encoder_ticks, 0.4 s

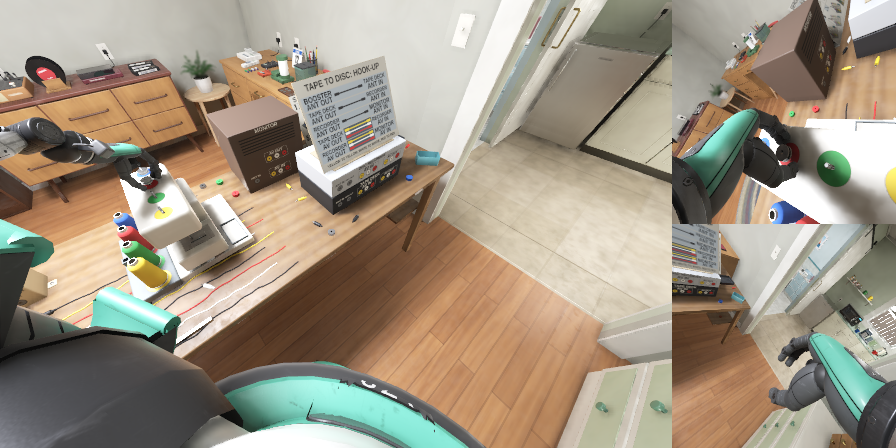R joints 93 113 -48 128 103 -81 20, 314 -398 544, 14 0 -99, 99 0 14, 44, tips 16 17 125, 24 76 125, 6 76 125, -10 40 66, -21 39 59. L joints 92 103 -102 78 106 -40 -23, 374 689 250, 3 4 -100, -98 -18 -4, 36, tips 16 -20 124, 23 -71 125, 6 -71 125, -10 -41 60, -22 -40 54. Torso joints 333. Base. Head 20 48. Camera 93 27 645, 59 23 -77, 34 -94 -2
3111,3336,1505,3509,3218,1131,2275,44,16,17,125,24,76,125,6,76,125,-10,40,66,-21,39,59,3097,3220,885,2931,3250,1596,1784,36,16,-20,124,23,-71,125,6,-71,125,-10,-41,60,-22,-40,54,333,0,0,2048,2276,2594

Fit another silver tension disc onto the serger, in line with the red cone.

3111,3337,1504,3508,3218,1132,2274,44,16,17,125,24,76,125,6,76,125,-10,41,65,-21,39,59,3099,3231,920,2944,3227,1563,1800,39,14,-19,125,23,-72,125,6,-71,125,-10,-41,65,-21,-39,60,333,0,0,2048,2276,2594
